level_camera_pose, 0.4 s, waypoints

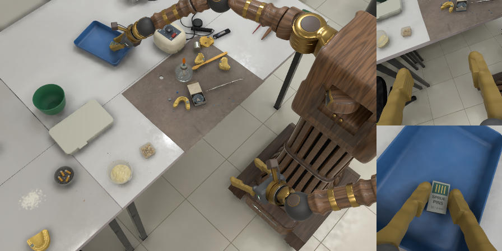R -288 1246 1047, -68 71 20, 28 0 96, 25. L 184 1063 410, -50 58 65, 79 0 61, 80. Camera 1272, 1 88 47, 100 -1 0
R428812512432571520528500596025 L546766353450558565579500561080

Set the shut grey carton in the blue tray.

R428812512432571520528500596040 L546766353451557565580500560080
